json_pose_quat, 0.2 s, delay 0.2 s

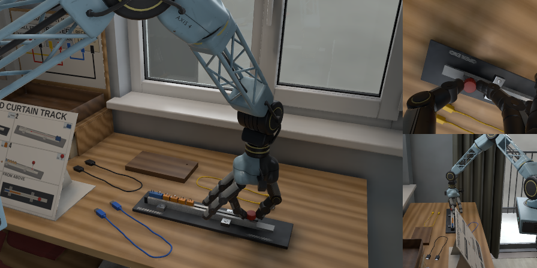R 658 -394 58, 0 0 -100, -54 84 0, 20, tips 0 -22 175, 30 119 162, 0 20 178, -30 118 163. Camera -115 -736 666, 76 50 -42, 55 -83 1
{"arm": {"position": [0.658, -0.394, 0.058], "rotation": [0.002, -0.282, 0.959, 0.002], "gripper": 0.020, "thumb": [0.000, -0.022, 0.175], "index": [0.030, 0.119, 0.162], "middle": [0.000, 0.020, 0.178], "ring": [-0.030, 0.118, 0.163]}}

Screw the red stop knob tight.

{"arm": {"position": [0.658, -0.394, 0.059], "rotation": [0.000, 0.124, 0.992, -0.001], "gripper": 0.005, "thumb": [0.000, -0.011, 0.171], "index": [0.030, 0.106, 0.170], "middle": [0.000, 0.000, 0.169], "ring": [-0.030, 0.106, 0.171]}}
